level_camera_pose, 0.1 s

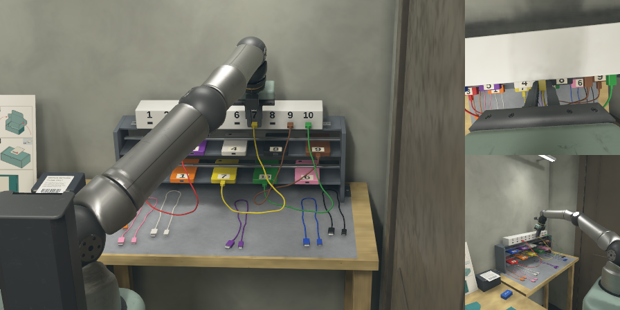R 34 743 1898, 3 94 34, 100 0 -9, 15. Camera 978, -1 40 91, 100 3 0
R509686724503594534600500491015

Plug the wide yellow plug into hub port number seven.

R509686725503594535600500491000
